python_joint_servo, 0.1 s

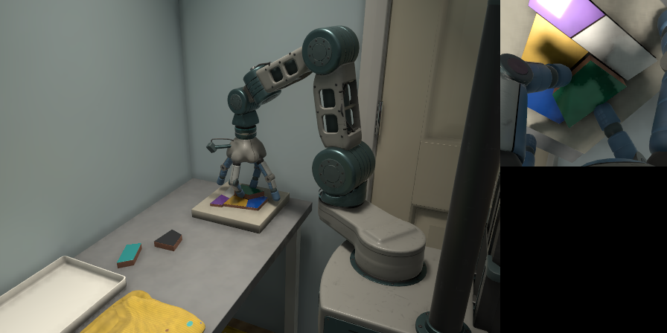R joints 37 -23 3 124 0 53 84, 485 -172 55, 0 0 -100, -14 -99 0, 40, tips 0 -30 157, 97 0 156, 0 29 157, -97 0 156. Torso joints 470. Camera -19 801 579, 42 -82 -38, -89 -45 -2
arm.servo_j([0.641, -0.401, 0.060, 2.163, 0.007, 0.918, 1.463])
arm.gripper.move(0.040)
arm.move_thumb(0.000, -0.030, 0.157)
arm.move_index(0.097, 0.000, 0.156)
arm.move_middle(0.000, 0.029, 0.157)
arm.move_ring(-0.097, 0.000, 0.156)
torso.move(0.470)

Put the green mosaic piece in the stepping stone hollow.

arm.servo_j([0.643, -0.397, 0.065, 2.174, -0.013, 0.900, 1.472])
arm.gripper.move(0.025)
arm.move_thumb(0.000, -0.022, 0.154)
arm.move_index(0.098, 0.000, 0.156)
arm.move_middle(0.000, 0.018, 0.152)
